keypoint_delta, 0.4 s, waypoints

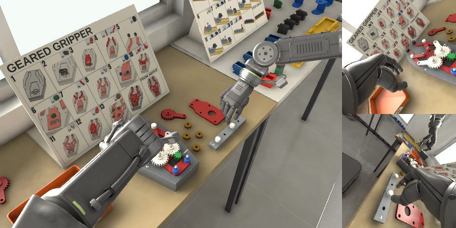R 187 653 610, -7 100 -7, -75 -10 -66, 12, tips 13 21 105, 13 56 105, 6 36 58, -8 35 51, -18 33 47. L -92 570 402, 0 100 0, 54 -1 -84, 26, tips 13 -20 105, 20 -59 105, 5 -58 105, -8 -34 56, -18 -33 50. Base. Camera 701, 1 72 69, 100 -1 0

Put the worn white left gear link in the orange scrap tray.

R433412516516499510516505525t500501500i500501500m500500504r500499504l500499502 L526531555476500489521499513t500500500i500500499m500500500r500500500l500500500 B500500500
